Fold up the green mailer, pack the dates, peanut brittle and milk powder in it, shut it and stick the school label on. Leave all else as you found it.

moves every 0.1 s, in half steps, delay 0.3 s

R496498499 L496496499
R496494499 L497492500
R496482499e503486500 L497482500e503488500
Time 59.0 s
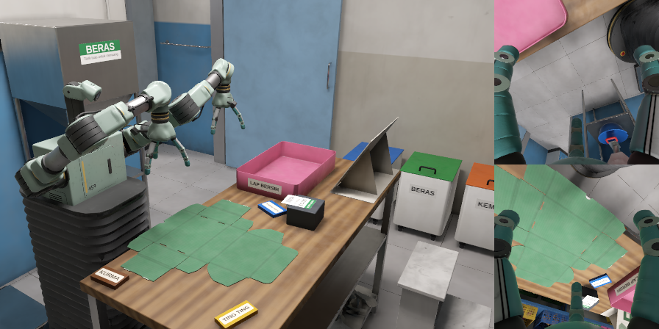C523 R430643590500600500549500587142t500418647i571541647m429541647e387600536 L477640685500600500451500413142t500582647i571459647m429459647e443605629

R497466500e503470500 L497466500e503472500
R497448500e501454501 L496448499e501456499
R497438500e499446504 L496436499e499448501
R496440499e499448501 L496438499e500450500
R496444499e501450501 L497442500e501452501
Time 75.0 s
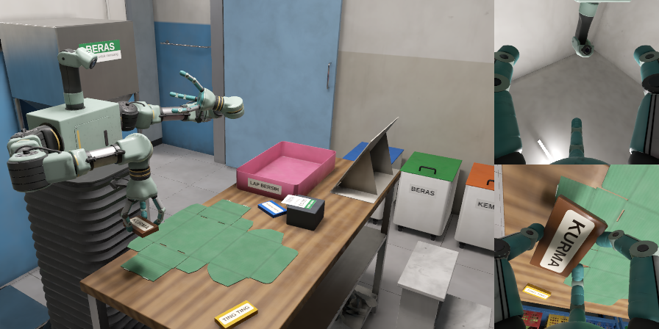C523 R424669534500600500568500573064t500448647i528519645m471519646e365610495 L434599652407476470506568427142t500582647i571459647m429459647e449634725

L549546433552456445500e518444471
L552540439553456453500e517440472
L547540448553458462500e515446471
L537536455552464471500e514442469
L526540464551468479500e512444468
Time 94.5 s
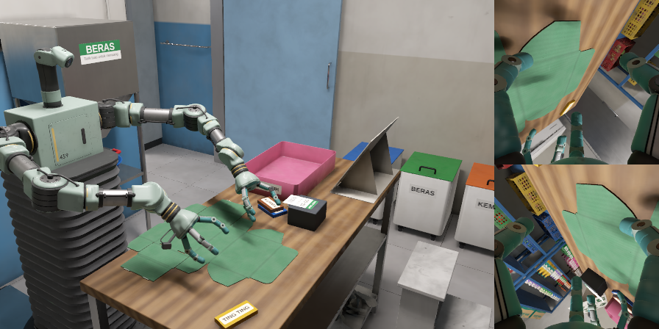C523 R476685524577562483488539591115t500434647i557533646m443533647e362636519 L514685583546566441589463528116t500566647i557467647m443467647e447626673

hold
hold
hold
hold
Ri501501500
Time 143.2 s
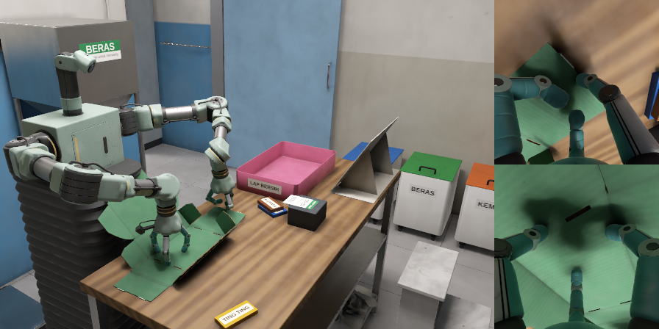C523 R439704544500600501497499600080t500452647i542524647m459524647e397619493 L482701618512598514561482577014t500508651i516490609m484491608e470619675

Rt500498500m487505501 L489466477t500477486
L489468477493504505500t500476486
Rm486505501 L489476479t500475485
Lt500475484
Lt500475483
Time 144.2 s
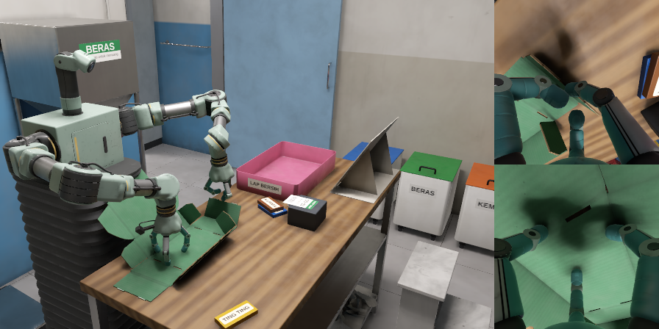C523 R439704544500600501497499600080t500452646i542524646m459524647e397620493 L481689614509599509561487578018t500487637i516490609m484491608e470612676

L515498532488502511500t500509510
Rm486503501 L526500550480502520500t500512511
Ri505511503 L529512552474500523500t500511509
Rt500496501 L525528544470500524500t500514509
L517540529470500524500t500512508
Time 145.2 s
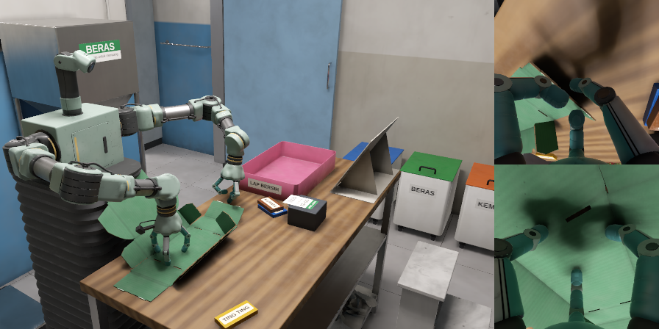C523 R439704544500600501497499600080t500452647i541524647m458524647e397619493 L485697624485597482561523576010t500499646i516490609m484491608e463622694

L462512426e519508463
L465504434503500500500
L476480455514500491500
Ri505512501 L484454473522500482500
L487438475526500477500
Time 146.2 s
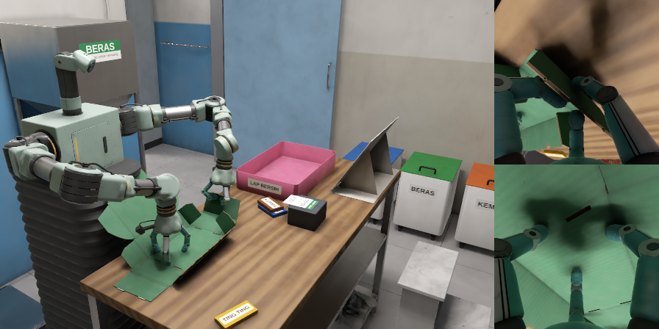C523 R439704544500600501497499600080t500452647i542524646m458524647e397619493 L476693607490599487562516577010t500502647i516490609m484491608e468620683

L459458420528500477500t500494497i501501499e507436354
Ri505512502m487503501 L470464441e501454397
L503470503497500503500t500491496e494480513
Rt500497501 L538476566477500520500t500490495
L557478602465500528500
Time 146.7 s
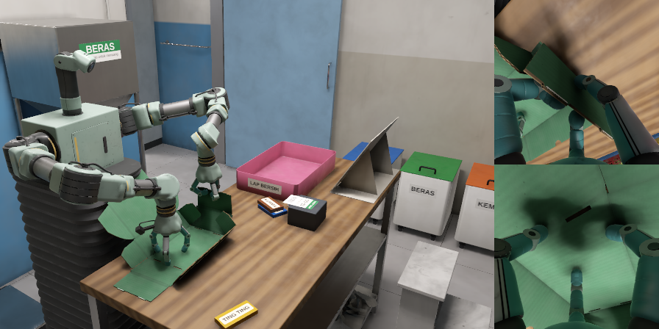C523 R439704544501600501497499600080t500452646i542524646m458524646e397619493 L469681595509599510561486578013t500505649i516489608m484491608e472606659

R496542502 L560478610463500529500t500494496i501502500
Ri506510503m487502501 L562474608468500527500t500498499i500501500
L553474590474500520500t500503502i499500500
Rt500497501 L533482553485500511500t500504502
Lt500504502
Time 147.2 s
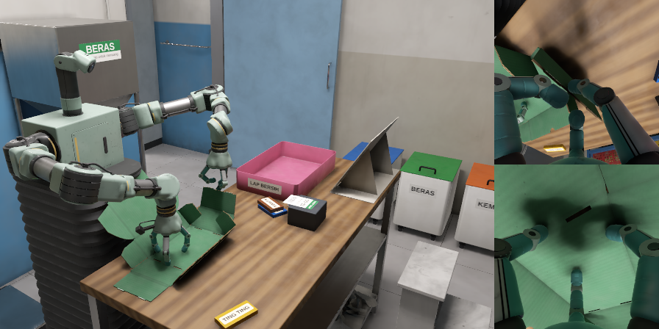C523 R439704544500600501497499600080t500452646i542524646m458524646e397619493 L477675610494600492562510578012t500495644i517491608m484491608e468607678

hold
Rm488503501
hold
hold
Rt500497501m489502501 Li500499501
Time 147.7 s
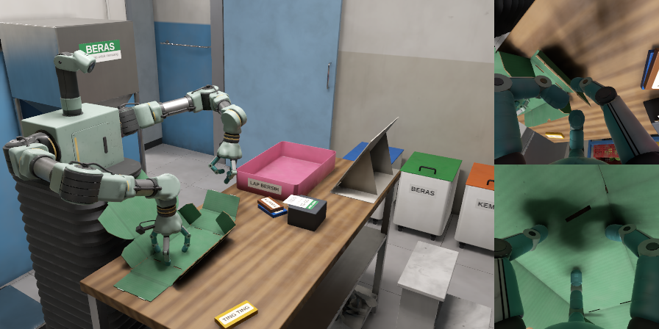C523 R439704544500600501497499600081t500452646i542524647m457524646e397619493 L482673619487598483561521577009t500500647i516491608m484491608e462611693

Lt500510504i503498510m497498510
Lt500534508i515491529m484491529
Ri506512502m490503502 Lt500556506i538478537m462478537
Lt500561498i545474526m455474526
Lt500548492i538478509m462478509
Rm491502502
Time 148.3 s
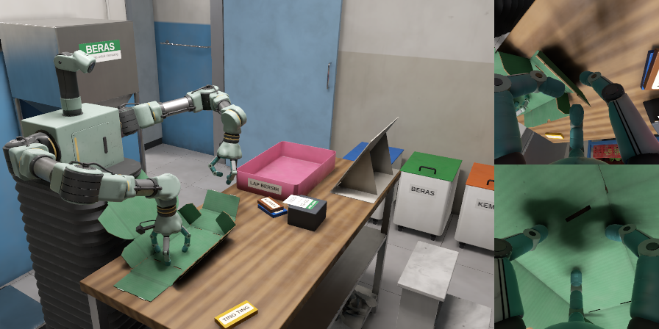C523 R439704544499600501497499600081t500452647i542524647m457524646e397619493 L482673619488598483561521577038t500523654i525485630m475486630e462611693

Rm491502501 Li509495499m491495499
hold
L500498497t500497499i497502500m503502500
Ri506512501m492502501 L499498483500488503500t500488500i489506500m511506500
L497498468500472503500t500487500
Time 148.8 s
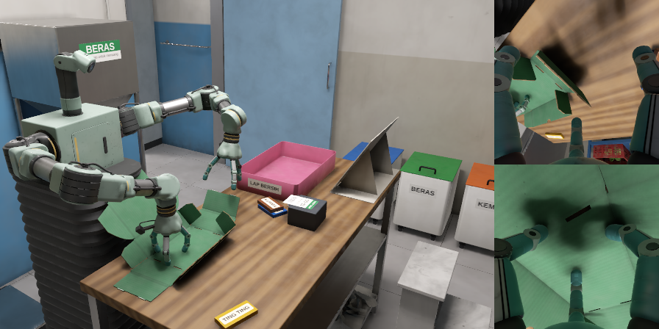C523 R439704544500600501497499600081t500452647i542524647m457524647e397619493 L482673619488598483561521577142t500581647i571459647m429459647e462611693

L496498453500460503500t500490499i492505499m509505499
Rt500497501 L494496449499458501500t500494499i491505499m509505499
L496496448499458501500t500496500i491506500m510506500
Rm493502502 L498498448499456501500t500495500i490506500m510506500
L500498446500456500500t500494500i496503500m505503500
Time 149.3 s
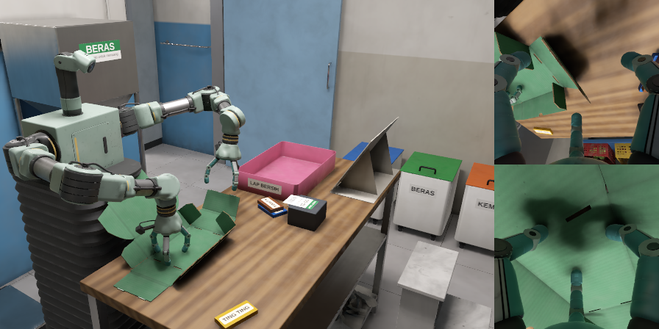C523 R439704544500600501498499600081t500452647i542524646m457525647e397619493 L482672613489598481546522586118t500567647i558466647m442466647e464611690

L500496446499456501500t500492500i496502500m504503500
Rm493501502 L498496445499458501500t500492500i496502500m503502500e515494459
Rm493501501 L501498442499460501500t500501500i495503500m505503500e516494452
L497504422501470499500t500492500i483510498m517509498e521494428
L491512401504484498500t500498500i499501500m501500500e526498402
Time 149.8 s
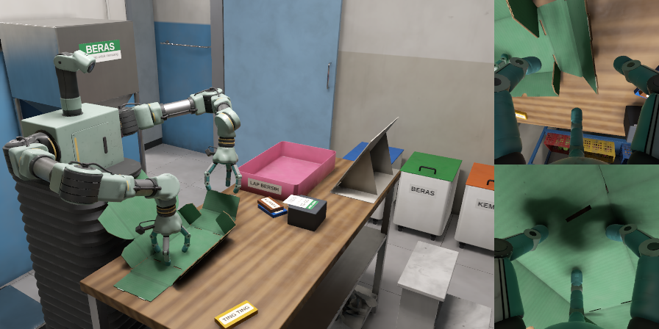C523 R439704544500600501498499600081t500453647i542524646m457525647e397619493 L481672602495597478515522596096t500557647i548472647m452473647e467611683

Rm494501501 L485518385505494497500t500501500i502499500m498498500e524496382
Rt500497500 L485520379507498495500t500501500i507496501m492496501
Ri505511502m494500501 L483526383510498495500t500499500
L485532390512500492500m498499500
L488548409518498489500
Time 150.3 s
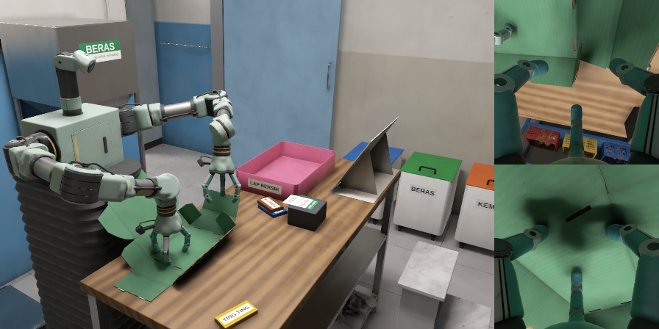C523 R439704544500600500498500600081t500453647i542524646m457525646e397619493 L479674582500598480498520598085t500554647i542476646m458475646e472610665

Rm495500502 L490564430522498487500
L492566458518498489500
L493560481
Rm495499502 L496552496
Ri504511503 L495550503
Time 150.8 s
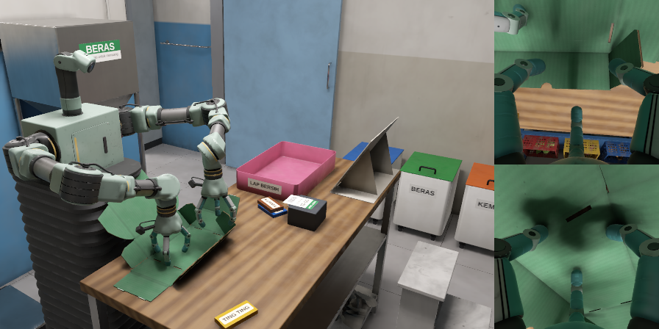C523 R439704544500600501497499600081t500452646i542524646m457525646e397619493 L477684561507600493498507600088t500552647i545474647m455474647e472611636

Rt500496502 L484540509
Rm496499502 L468530517
Ri504511502 L457520524
Rt500497501m496499501 L455520527e505528521
L464526519e505542518
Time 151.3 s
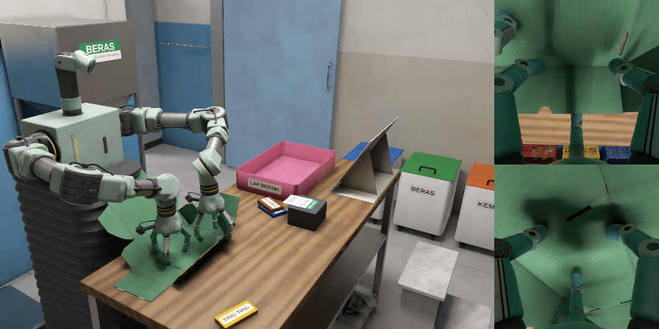C523 R439704544500600501497499600081t500452647i542524647m457524647e397619493 L474695560509599495498505600088t500552647i545474647m455474647e472618630

L472536513i503498499e502554510
L488538505i503498499e500546503
Rt500497500m497499501 L495538503i501499500e499544501
L499536501
L497540503m503502501
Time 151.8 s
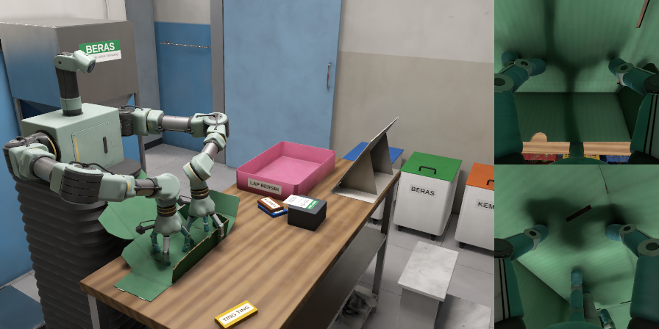C523 R439704544500600501497499600081t500452647i542524647m457524647e397619493 L466701565509599495498505600089t500552647i544474647m454473646e473625634

L497542503t500499500
Rm498499501 L499542504
Lt500498501
Li500499502m504502500
hold
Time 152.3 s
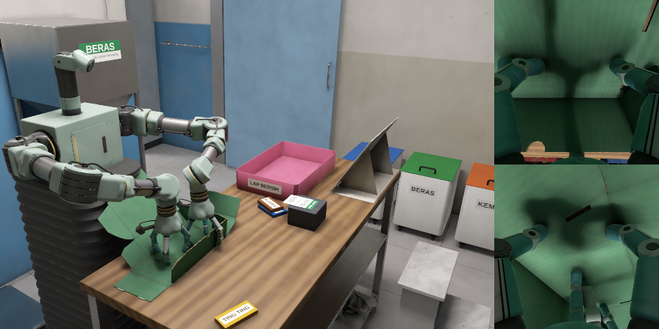C523 R439704544500600501497499600081t500452647i542524647m457524647e397620493 L466703564508599495498505600090t500553646i545475645m453474647e473629634

Rm499499501 Lt500497501
R497544495 L499542501t500497502i500499503 B499501500
R499544489i504511501 L501542496m504501501 B497502500
R502544483 L505542488 B494504501
R506544476t500498501 L509542484t500496501i500498503 B491505501
R507542471m500499501 L510542480 B489507501
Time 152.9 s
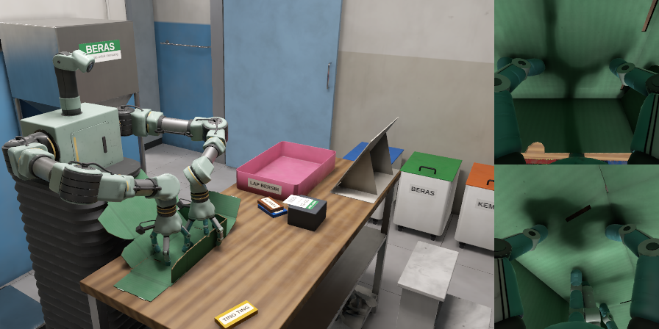C523 R439704544500600501497499600081t500452646i542524647m457524647e397620493 L466703564508600495498505600089t500553646i545474645m455474646e472629634

R507542468 L511542475t500496501 B488507501
R508542467499502501500 L511542472t500496501m502501500 B488508501
R508542467 L511542472i501498502 B488508502
R507542468 L510544474m501501500 B488507502
R507542471m501499501 L509544478 B489506501
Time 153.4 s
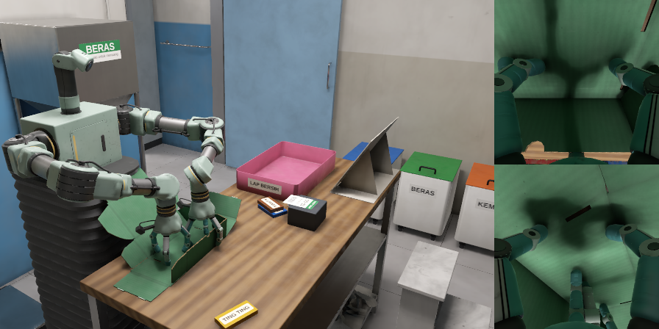C523 R439704544500600501497499600081t500452647i542524646m457524646e394619497 L466703564507600495499505600088t500553647i545474647m456474647e469630635

R503542476 L506544481500500497500t500496500 B492505501
R500542482499502501500 L504544487 B494504500
R498542487 Lm500501500
Rt500499500i503512502 Li502499502
Rm502499502
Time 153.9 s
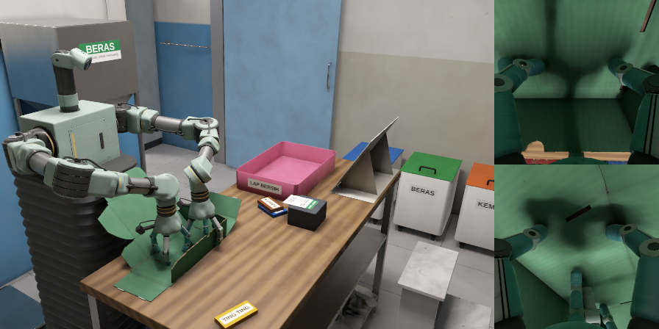C523 R439704544500600500497500600081t500452647i542524646m457524646e390620501 L466703565507600495499505600087t500552647i544473647m456474647e464630635

Ri503511503 L497542500
Rt500498501 Lm501501500
hold
Rm502498501 Li503498502
Ri503510502 Lt500495501
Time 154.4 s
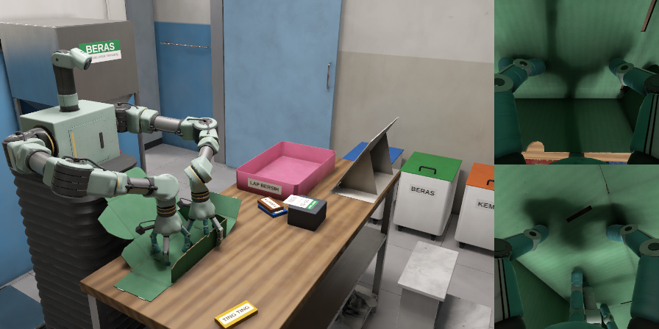C523 R439704543500600501497499600081t500453646i542525646m457525646e389620502 L466703564507600495499505600088t500553646i544474647m455474647e463630635

Rm503498501
Rt500497500 Lt500494501i503498501
Rm503497501
hold
R503502497500500500500t500496501m502497501 L503502497500500500500
R502478494t500493501i506511502m500498501 Li504498502
R501444490501502499500i506511501m500499501
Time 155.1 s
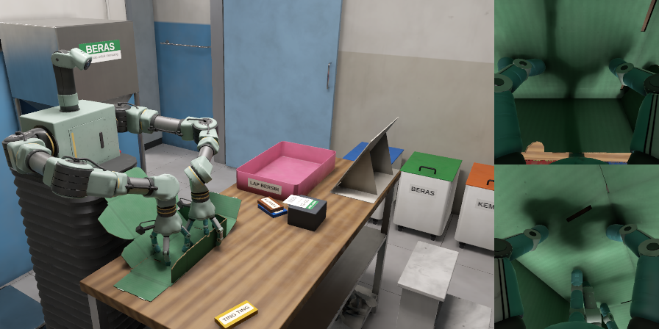C523 R439704543500600501497499600081t500453646i542525647m458525647e389620502 L466703564507600495499505600088t500553647i545474646m455474647e463630635

R488422468505504494500t500498500i502500499m498501500
R474422439512508492500t500502499i498493498m498502499 Lt500499499i500496500
R467440411519510490500i497491498 Li499496500
R467452398522512490500 Lt500502499i499496500
R474460394519514490500 Lt500504500
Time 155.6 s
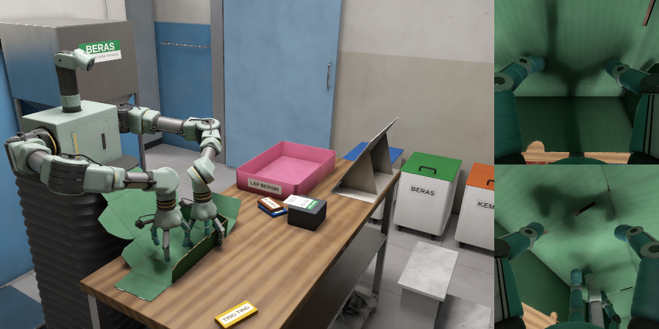C523 R439695540501600504499496600091t500447647i547533648m457524648e386615499 L467703564505600496499504600086t500548647i548475648m455474647e463629635

R483464393517518493500
R489468392514522496500 Lm500499500
R492470391514524499500
R494472393513524501500
R494472393513524501500 Li500497500
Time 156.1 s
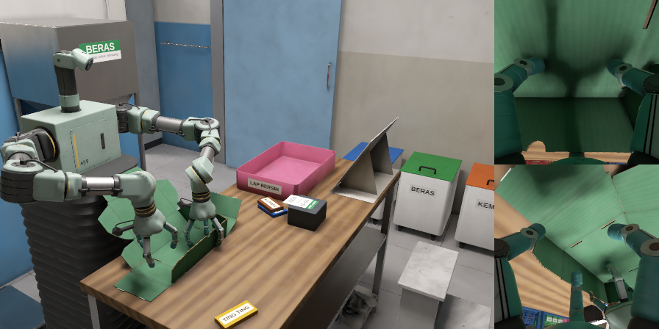C523 R434685517509598518509481598086t500449646i544526646m456525647e364613485 L466703564506600495499505600088t500551647i546474647m455475647e463630636

R495478415508520500500
R496486453
Li499497500
hold
hold
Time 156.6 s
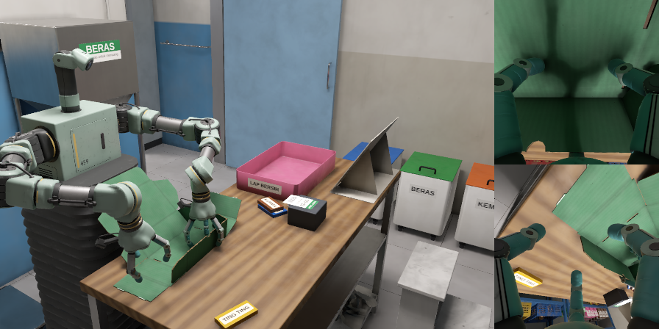C523 R433679494513596526526472592086t500449646i544526646m456525647e355614481 L466703564506600495499505600088t500552647i546474647m455474646e464630636

Lt500501500i499497500
hold
Lm501500501
R502498504
Li500499500
R500498506 Lm501501500
R499498504
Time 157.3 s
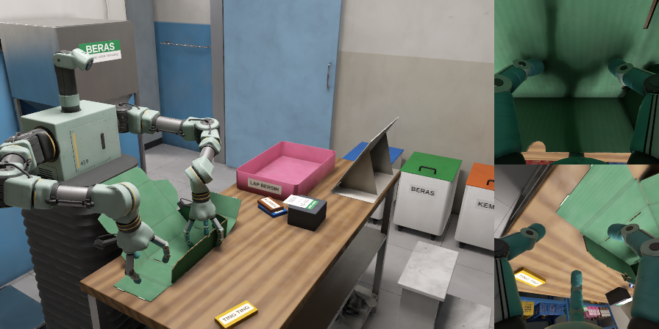C523 R433679493513596525526472592086t500449646i544526646m456525647e354614481 L466703564506600495499505600089t500552647i545473647m454474647e463630636

hold
Li499500500
Rt500501501
Rt500518503i497499503m504498503
Rt500538504i485493508m514492507
Rt500557497i477490508m521487508 Li499501500
Rt500564482i472488505m525485505 Lm501500499
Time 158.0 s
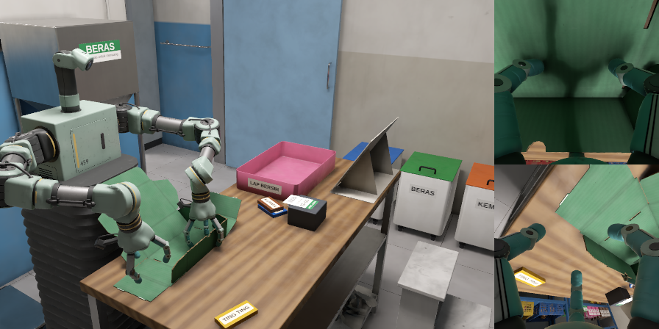C523 R433679494513596525526472592086t500449647i544526646m456525647e355614481 L466703564506600495499505600089t500552647i545473646m455474647e463630636

Rt500546480
Rt500523486
Rt500506495 Li499501500
Rt500496503i496497496m505497496
Rt500486509i496495484m505497484 Li499502500
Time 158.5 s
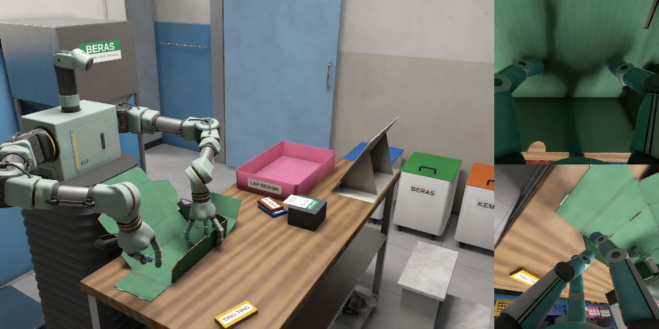C523 R433679494513596525526472592032t500525637i518515656m479511656e355614481 L466703564506600495499505600088t500552647i545473646m455474646e463630636

Rt500474514i500496466m501500466
Rt500477510i505499460m497502460 Lm501499501
Rt500484506i507503473m493505473 Li499502501
Rt500488506
Rt500493502i503503494m497503495 Lt500500501
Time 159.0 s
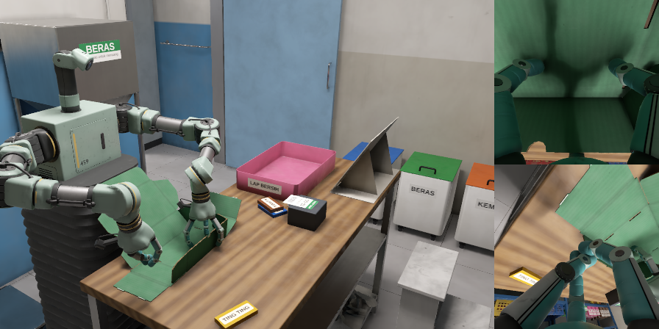C523 R433679494513596525526472592011t500520639i509505639m491504638e355614481 L466703564506600496499505600088t500552646i545473646m455474646e463630636

Rm498502497 Lt500499500
R504504504503500500500i501501497 L499504504i499502500
R527524506514504499500 L498514506500500497500m501501500
R550548510528508498500m500500499 L498524509
R567564512538510496500 L496534510500500494500
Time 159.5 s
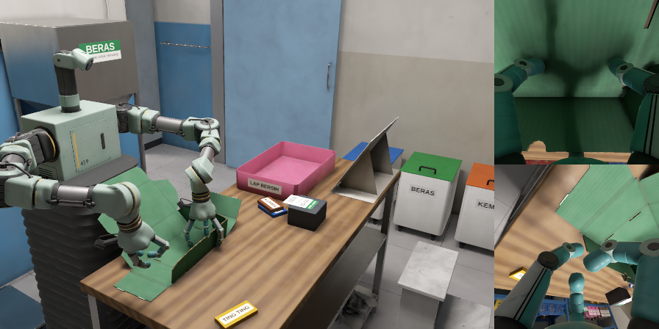C523 R433679494513596525526472592009t500501646i516509609m484509610e355614481 L466703564506600495499505600089t500552647i545474647m455473647e463630636

R567566512537510495500 L496542510
R553552518527508494500 L496544510t500500501m500501500
R537536525518506495500 Li499503502
R526526528512504495500 Li499504502
R520522526510504495500 Lt500500502m501500500
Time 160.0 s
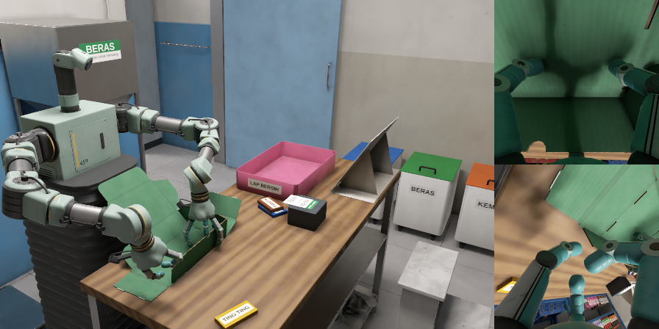C523 R443689496516589543530454583009t500500647i516509608m484510608e366625485 L466703564508600495499505600088t500552646i545473645m455474647e463630636

R514514518 Li499504503
hold
Li499505503
R500498503
hold
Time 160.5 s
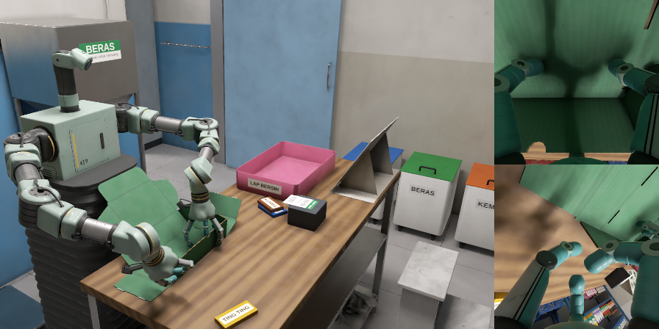C523 R449696501521583552531444577009t500500647i516509608m484510608e371633488 L466703564507600496499504600088t500552646i545473645m455474647e463630635

R500500508 L496544510500500494500
R503500535507500498500
R498502560512502495500 Li499505503
R477498568515506495500
R454492564514512494500 Lm501499500
R447488568510516495500e420500464 Li500505502
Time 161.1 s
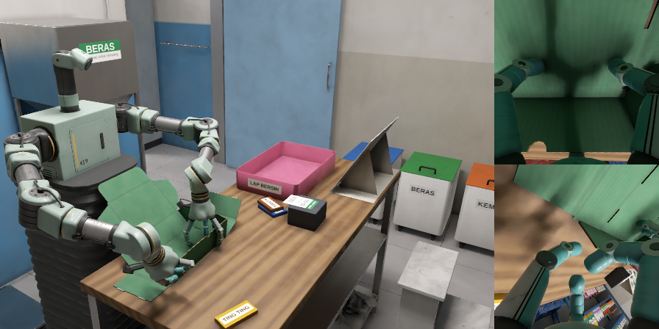C523 R450696503521582553531443576009t500500647i516509608m484510608e370633488 L466703564507600495499505600088t500552647i545473646m455474647e463630635

R461486580505518497500t500501500
R487484587501522501500 Li500505502
R512484589497524503500 L496546513i500505502
R537486579496526504500
R555490565493526505500t500502499 Lm500501500
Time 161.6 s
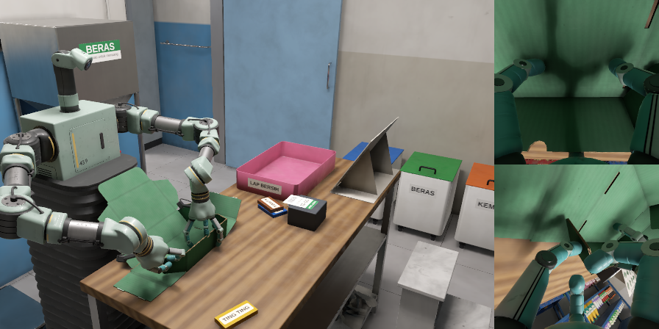C523 R443695516529577557534436569010t500499647i516509608m484510608e356634481 L466703564507600495499505600088t500553647i545474647m455473647e463630635

R566496546492522506500
R564500530493518505500
R543500514496512504500t500502499 Lt500499501i501506502
R509500505500504500500
R456498498507488495500
